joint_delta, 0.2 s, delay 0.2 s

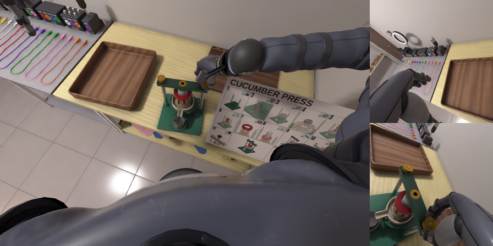R joints 84 59 -97 136 45 -67 68, 435 -153 210, 0 0 -100, 95 31 0, 21, tips 16 29 124, 23 64 125, 7 65 124, -10 43 56, -22 42 51. L joints 96 54 -69 108 67 -98 62, 551 269 431, 1 0 -100, -97 -26 -1, 96, tips 15 12 123, 21 -106 124, 4 -106 125, -13 -107 122, -28 -104 102. Torso joints 765. Base. Head -12 66. Camera 108 -12 653, 40 -8 -91, -21 -98 0

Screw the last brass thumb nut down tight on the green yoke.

R470325532468510113986485t503519494i499493498m500492497r500500500l501499501 L500499500501499500502500 B500500500
